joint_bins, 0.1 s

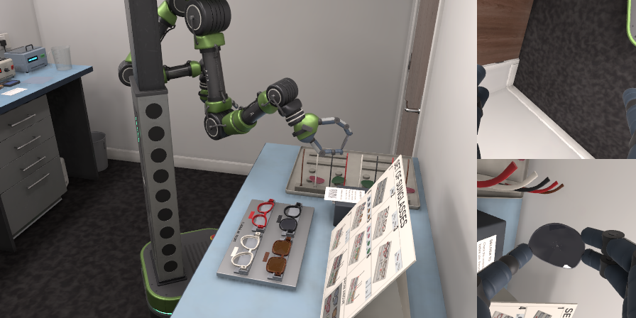R joints 66 3 126 8 -95 -45, 372 -652 1106, 82 -47 -33, 44 14 89, 46, tips 0 -32 145, 12 31 147, -12 31 147. L joints -3 -46 143 0 -104 -12, 235 192 919, 51 -16 -84, -82 20 -53, 126, tips 0 75 145, 12 -74 147, -12 -74 147. Torso joints 689. Base. Camera -292 -1709 1652, 27 85 -44, 95 -31 -2

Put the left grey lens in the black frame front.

135 132 125 127 126 96 63 128 128 128 128 128 128 128 128 128 128 128 128 128 128 128 255 128 128 128 128 128 128 128 128 128 128 128 128 128
